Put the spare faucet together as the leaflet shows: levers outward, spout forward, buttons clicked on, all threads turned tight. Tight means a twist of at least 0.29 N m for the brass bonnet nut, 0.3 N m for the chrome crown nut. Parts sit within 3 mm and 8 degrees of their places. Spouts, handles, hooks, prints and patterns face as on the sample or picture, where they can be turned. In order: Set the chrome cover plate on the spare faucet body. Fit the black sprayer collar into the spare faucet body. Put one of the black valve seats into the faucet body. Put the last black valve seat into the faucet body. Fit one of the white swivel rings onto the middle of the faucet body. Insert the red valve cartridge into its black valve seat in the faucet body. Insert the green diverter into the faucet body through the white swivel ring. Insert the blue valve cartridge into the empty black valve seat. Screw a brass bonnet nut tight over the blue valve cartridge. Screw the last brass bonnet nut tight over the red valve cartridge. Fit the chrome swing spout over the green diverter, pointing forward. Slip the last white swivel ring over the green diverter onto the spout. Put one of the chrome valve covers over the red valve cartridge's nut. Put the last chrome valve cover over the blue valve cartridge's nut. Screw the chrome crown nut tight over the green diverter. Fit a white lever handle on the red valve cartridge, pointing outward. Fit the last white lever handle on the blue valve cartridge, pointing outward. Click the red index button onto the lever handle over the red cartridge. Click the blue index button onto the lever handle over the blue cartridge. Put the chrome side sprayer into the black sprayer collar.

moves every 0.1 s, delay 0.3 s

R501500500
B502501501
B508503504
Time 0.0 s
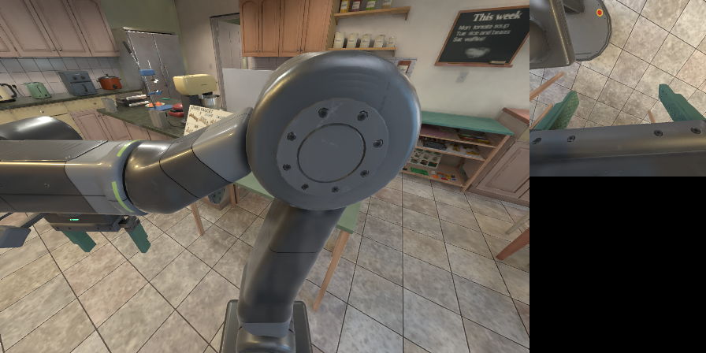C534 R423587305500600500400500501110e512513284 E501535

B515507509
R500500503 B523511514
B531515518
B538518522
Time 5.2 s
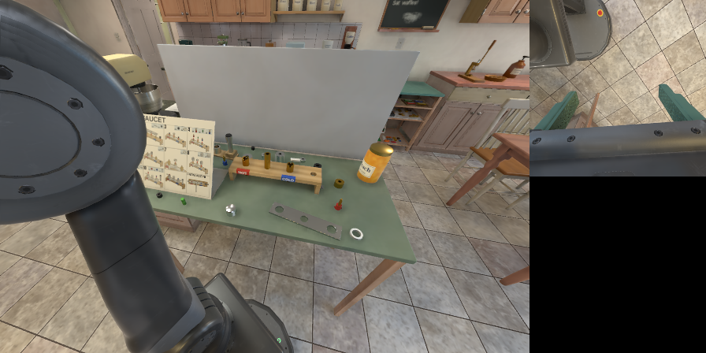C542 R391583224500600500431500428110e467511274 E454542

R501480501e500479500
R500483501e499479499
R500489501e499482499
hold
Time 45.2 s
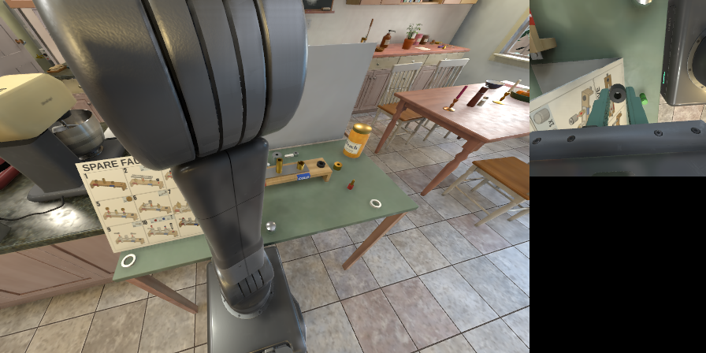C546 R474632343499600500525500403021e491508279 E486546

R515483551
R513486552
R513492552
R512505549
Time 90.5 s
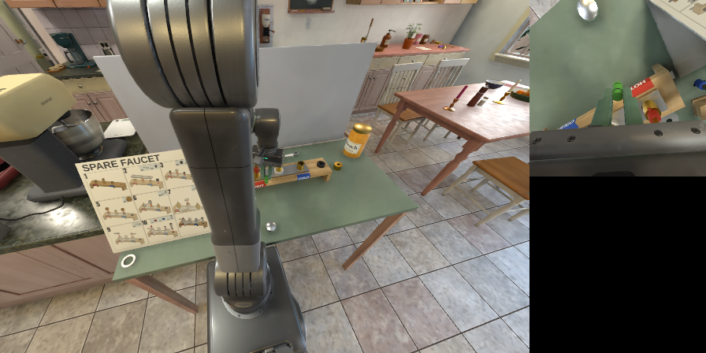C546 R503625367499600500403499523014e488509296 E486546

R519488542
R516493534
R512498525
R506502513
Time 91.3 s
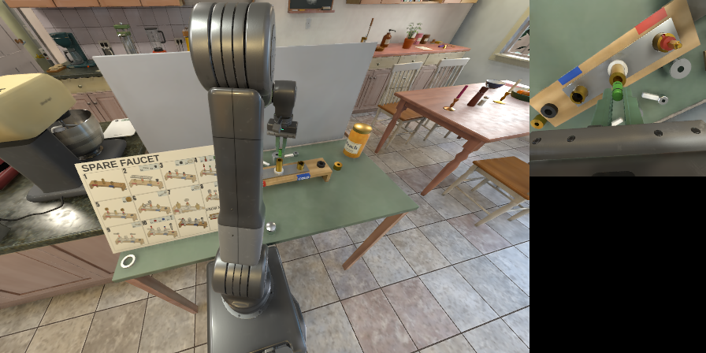C546 R518616398499600500403500523014e492515320 E486546

hold
hold
hold
R499499498
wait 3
R499506499
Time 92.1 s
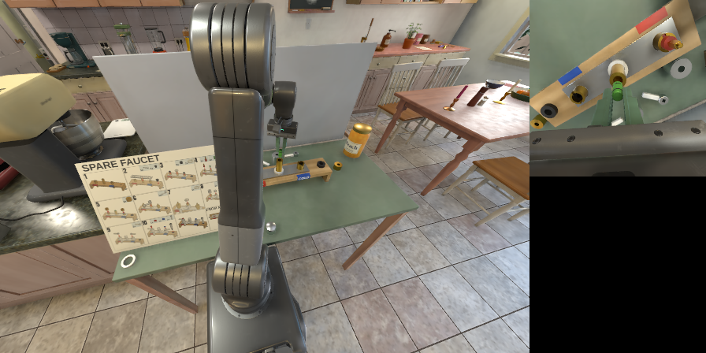C546 R518617398500600500403500524014e492515320 E486546

R499511499
R499511499
R499508499
R499505498
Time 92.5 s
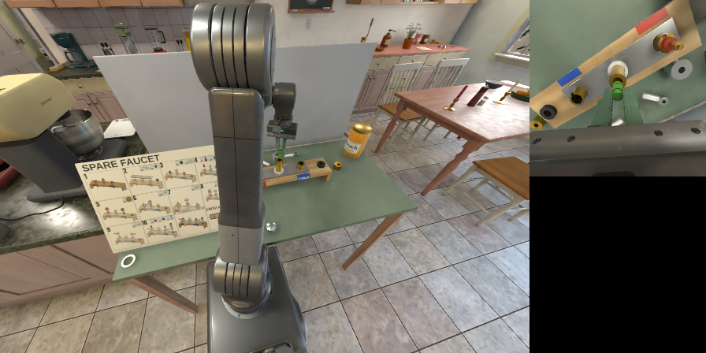C546 R518618398500600500403500524014e493515321 E486546

R500502499
R500501499
R500501499
R499503499
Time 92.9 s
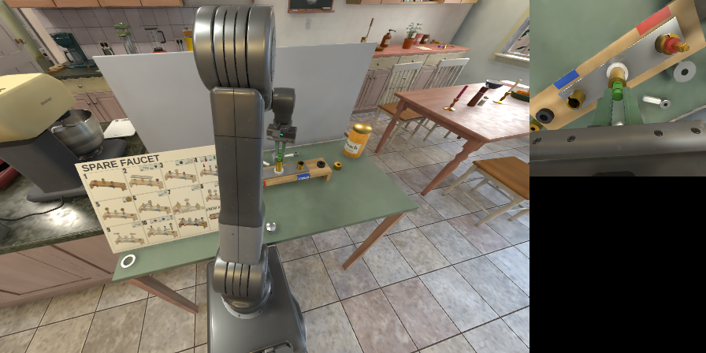C546 R518622398500600500403500524014e493515322 E486546

R499504499
hold
R500503498
hold
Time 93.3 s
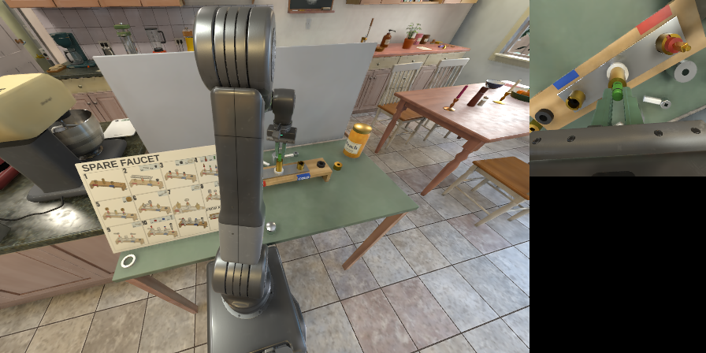C546 R518622398500600500403500524014e493516323 E486546

hold
R499505499
R499508499
R499512499
R499515498500500500500
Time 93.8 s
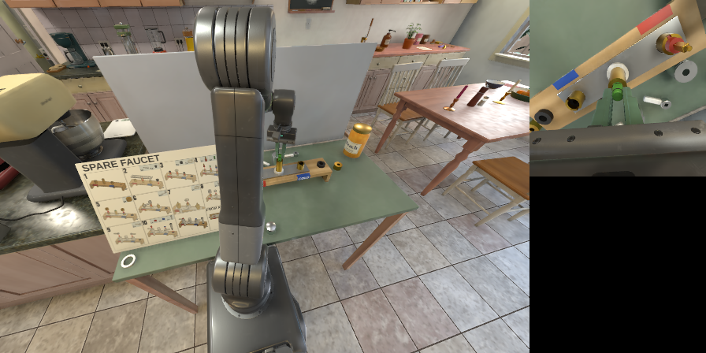C546 R518623398500600500403500523014e493516323 E486546

R499516498
R499513498
R499511498
hold
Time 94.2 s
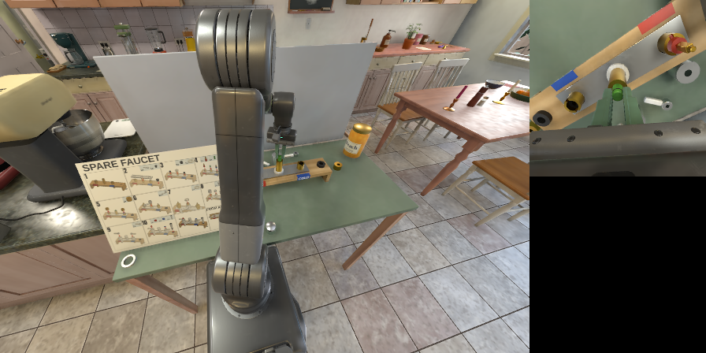C546 R518625398500600501403500523014e493516325 E486546

R499505499
R499502499
R499501498
hold
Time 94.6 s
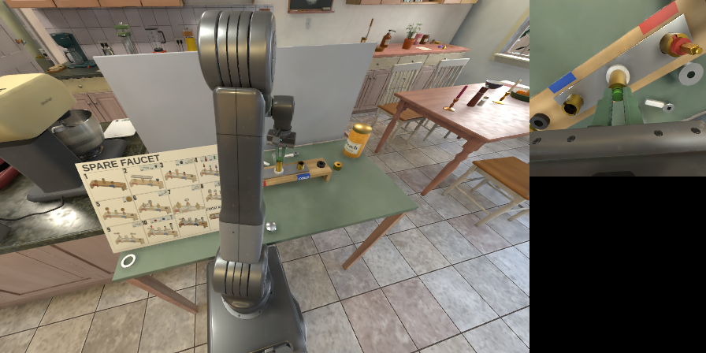C546 R518627398500600501403500523014e493517326 E486546

hold
R499503498
R499504498
R499507498
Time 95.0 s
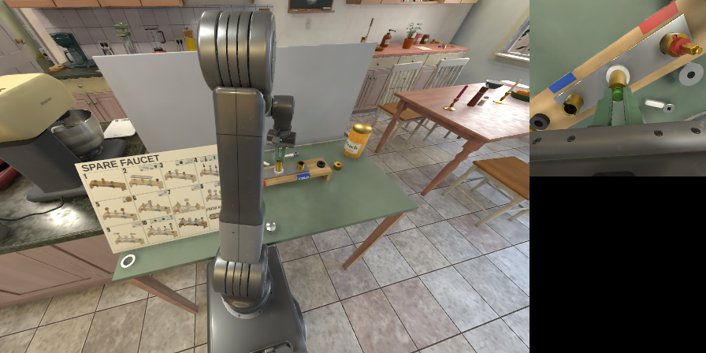C546 R518627398500600501403500523014e493517325 E486546

R499509499
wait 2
R499505498
R499502498
R499501498
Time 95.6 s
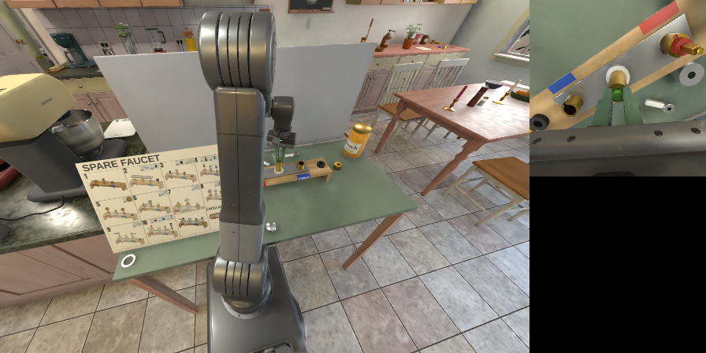C546 R518628398500600501403500523014e493517326 E486546

R499499498
hold
hold
R499499498500500500512
hold
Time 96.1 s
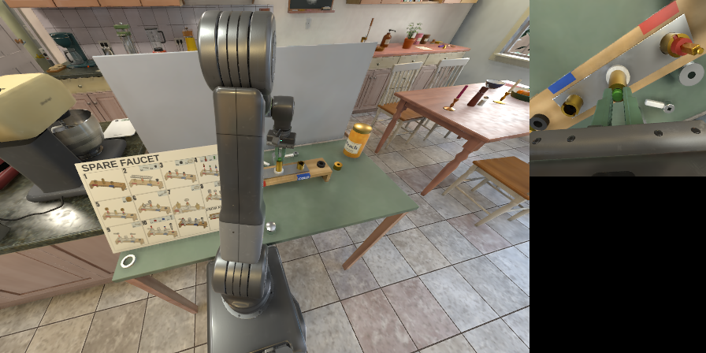C546 R518628398500600501403500523014e493517325 E486546

hold
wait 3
R499494500500498500500
R498483500500495500500
R491480502500488500500
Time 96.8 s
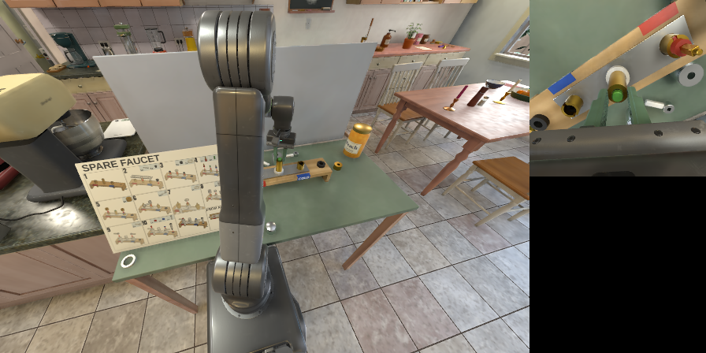C546 R518628398500600501403500523026e493517325 E486546

R481486506501479500500
R474495510502473500500
R474501510502471500500
R477504509502471500500
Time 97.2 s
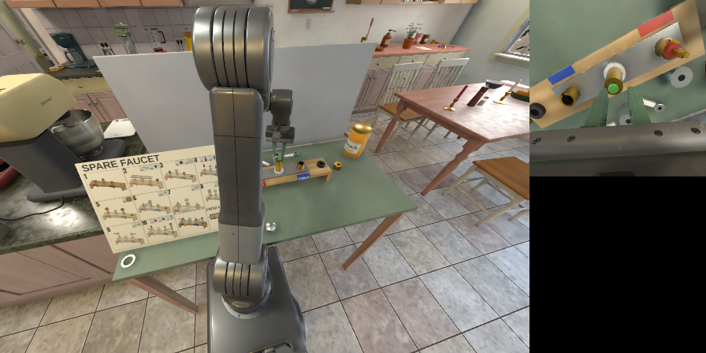C546 R515622399500600501401500511026e492516323 E486546

R479506508502471500500
R480506507502470501500
R480506506502470501500
R481505505502471501500
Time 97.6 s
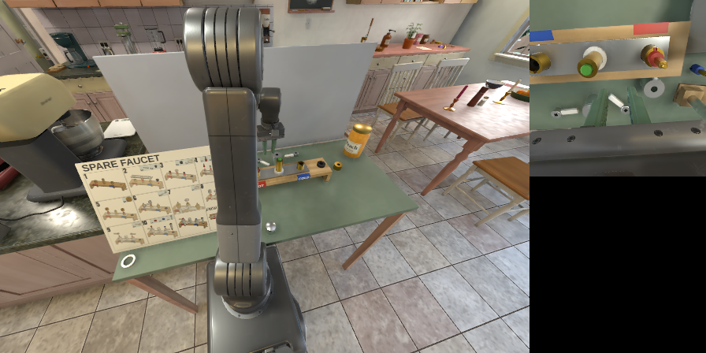C546 R505623403499600503405500468026e489516324 E486546

R482506504501471501500
R482506503501471501500
R482506503501471502500
R482505502501471502500
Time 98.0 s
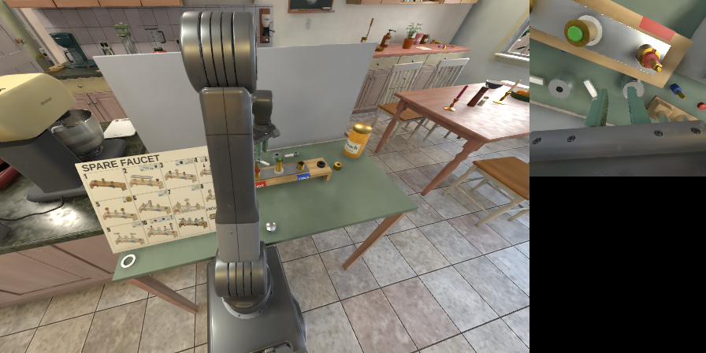C546 R497625406496600505428500431026e487517326 E486546

R483505501501470502500
R482505499501470502500
R482505498501471502500
R483505498500471501500
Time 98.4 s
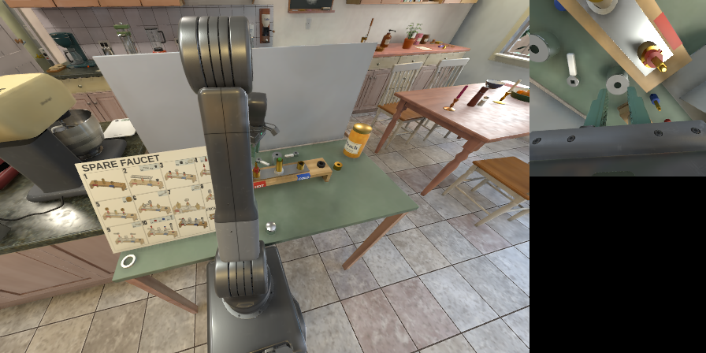C546 R490628408492600503459500409026e484518329 E486546

R483505497500471501500
R483505497500471502500
R483505496500470502500
R483505495499470502500
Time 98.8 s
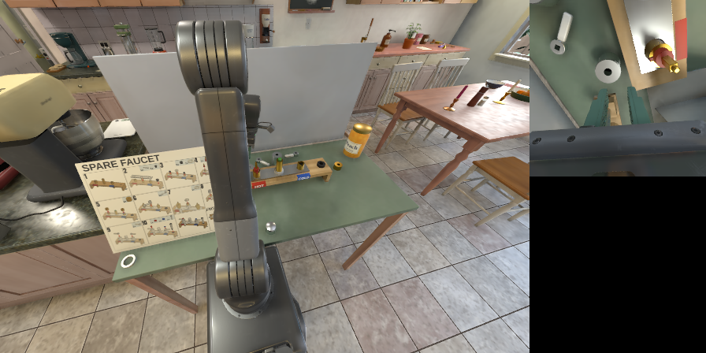C546 R482631408489599499508500400026e482519331 E486546

R483505494499471502500
R483506493499471502500
R483506492499471501500
R482506492499471501500
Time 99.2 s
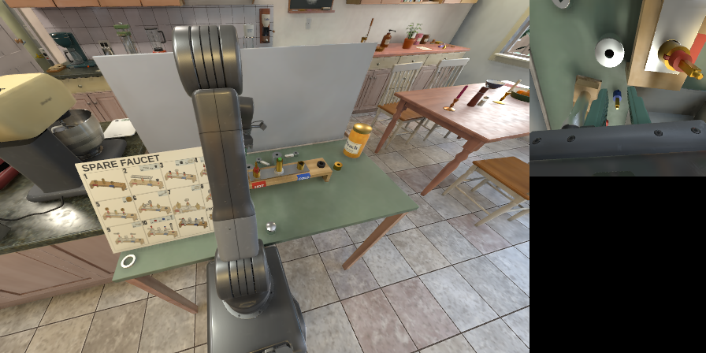C546 R474633406488599493550500413026e479521334 E486546

R482506491499471501500
R482507491499471501500
R481508490498471501500
R480509490498471501500
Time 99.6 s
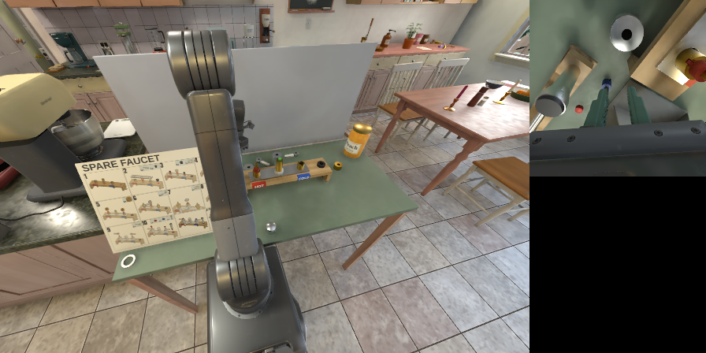C546 R467636403491599487582500442026e475523336 E486546

R480511491498472500500
R483512491499476500500
R486513493499481500500
R492510495499487500500
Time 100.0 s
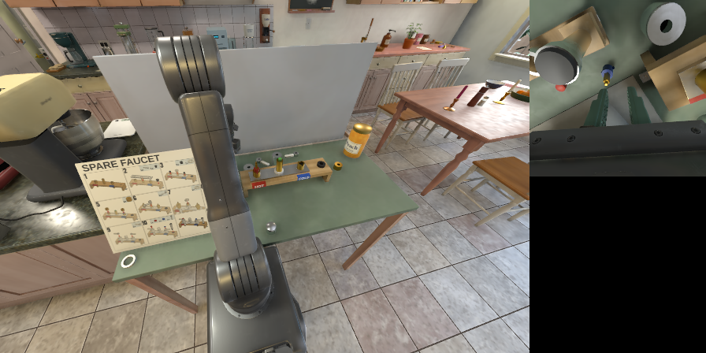C546 R458640400497598481598500482026e470524338 E486546

R496507498500493501500
R499503499500497501500
hold
hold
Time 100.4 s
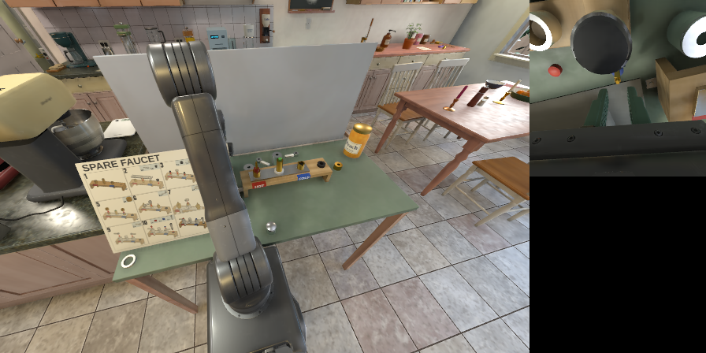C546 R453645397502598479600499508026e465527340 E486546

hold
hold
R502499499
hold
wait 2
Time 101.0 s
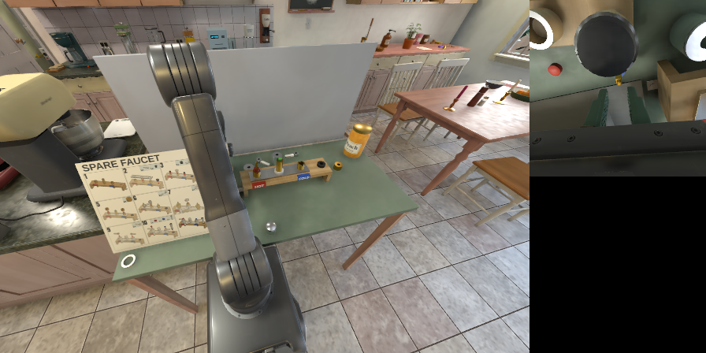C546 R453646397502598479600500509026e464527340 E486546

R501505499500501500496
R501511499
R501515499
R501516500
R501515499
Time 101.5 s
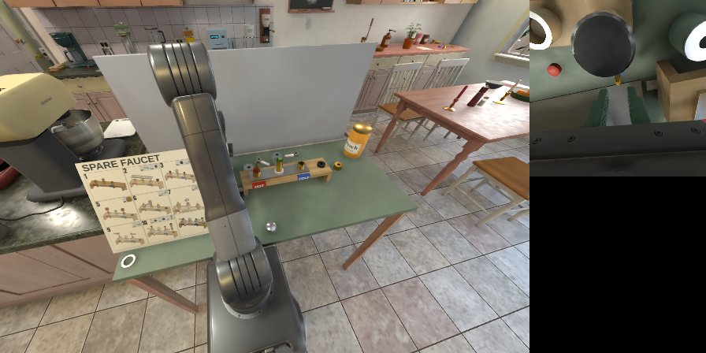C546 R454646397502598479600500508026e464528341 E486546

R500513499
R500510499
R500507499
hold
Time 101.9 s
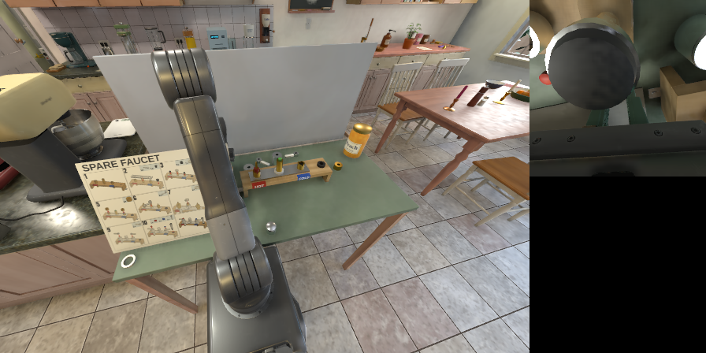C546 R454653397502598479600500508022e463530344 E486546

hold
R501499499
hold
R501499499500500500478
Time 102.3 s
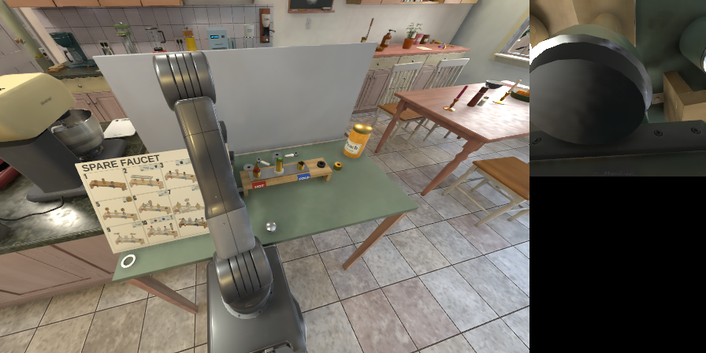C546 R454656397502598479600500508022e462532346 E486546

hold
hold
hold
hold
hold
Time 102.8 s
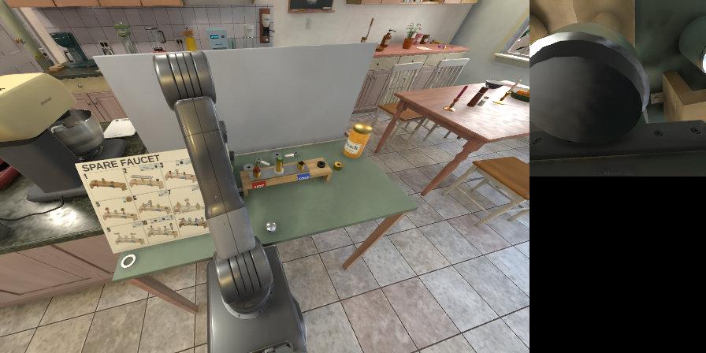C546 R454656397502598479600500508018e462532346 E486546

R500498499
R500487499501501500500
R502474500501503500500
R511462503500508500500
R521458506499513500500
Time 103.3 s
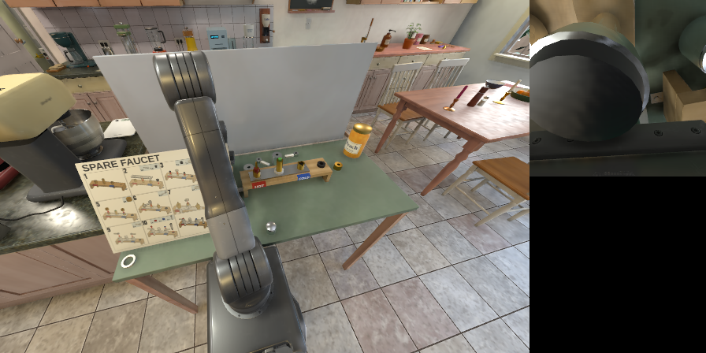C546 R454656397502598479600500508008e462532346 E486546

R531462510500516500500
R538471512500517500500
R541480513500518500500
R540486513500519500500
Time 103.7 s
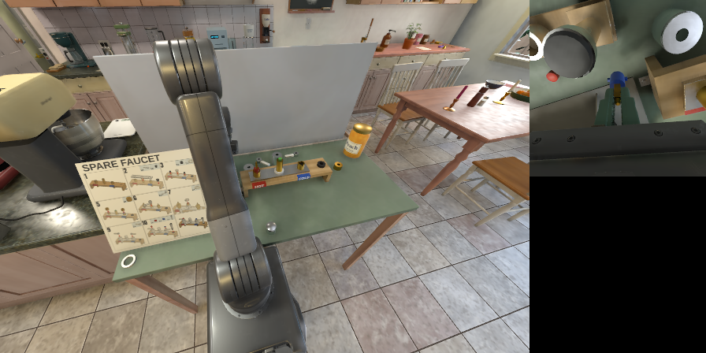C546 R460640399499598479600500494008e468526339 E486546

R539489512500519500500
R538491510500518500500
R538492509500518499500
R538493507500519499500
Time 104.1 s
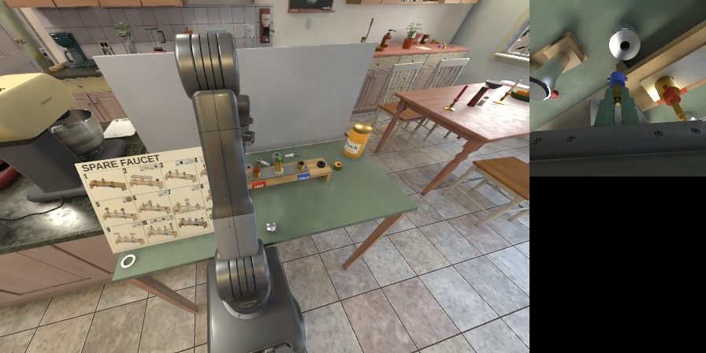C546 R476632405493598481594500467008e477524338 E486546

R537492505500519500500
R537492503500518500500
R538492501501518500500
R539492499500518500500
